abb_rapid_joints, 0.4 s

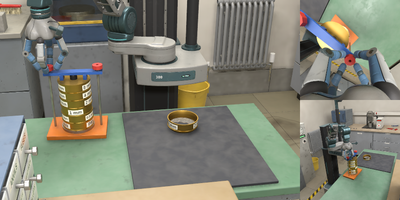R joints 105 -71 33 60 0 87 62, 404 -414 247, 0 0 -100, -9 -100 0, 39, tips 0 -29 158, 29 0 157, 0 29 157, -29 0 158. Torso joints 578. Base. Camera 1612 -211 707, -89 10 -45, 11 99 0
MoveAbsJ [104.7,-71.5,33.2,60.2,0.2,86.6,62.0], vmax, fine, tool0;
g_MoveTo 38.7;
Set_thumb [0.0,-29.0,157.7];
Set_index [28.7,0.0,157.3];
Set_middle [0.0,28.7,157.0];
Set_ring [-29.2,0.0,157.7];
Set_torso [578.0];
Set_base [0.0,0.0,0.0];

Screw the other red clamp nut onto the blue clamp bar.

MoveAbsJ [104.4,-71.5,33.1,60.4,1.6,86.6,61.2], vmax, fine, tool0;
g_MoveTo 36.6;
Set_thumb [0.0,-25.9,157.7];
Set_index [26.3,0.0,157.3];
Set_middle [0.0,27.2,157.0];
Set_ring [-26.8,0.0,157.6];
Set_base [-0.1,0.0,0.0];
